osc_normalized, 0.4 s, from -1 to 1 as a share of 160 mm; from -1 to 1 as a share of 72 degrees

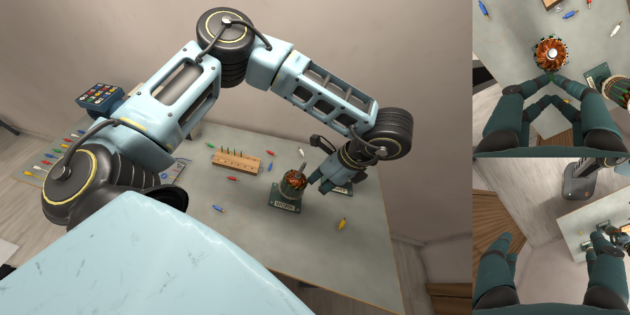R 273 -389 589, 0 0 -100, 0 100 0, 112, tips 19 -66 131, 19 66 131, -19 66 131, -19 -66 131. L 430 33 212, 3 16 -99, 100 -9 2, 2, tips 18 9 130, 19 -9 131, -19 -6 131, -19 6 131. Base. Head 42 54. Camera 107 48 643, 43 40 -81, 67 -74 0

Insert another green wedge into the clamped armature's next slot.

[0.000, 0.000, 0.000, 0.000, 0.000, 0.000, -1.00, 0.000, 0.000, 0.000, 0.000, 0.000, 0.000, 0.000, 0.000, 0.000, 0.000, 0.000, 0.000, -0.009, -0.003, -0.047, 0.000, 0.000, 0.000, 1.00, 0.000, 0.000, 0.000, 0.000, 0.000, 0.000, 0.000, 0.000, 0.000, 0.000, 0.000, 0.000, 0.000, 0.000, 0.000, 0.000, 0.000]
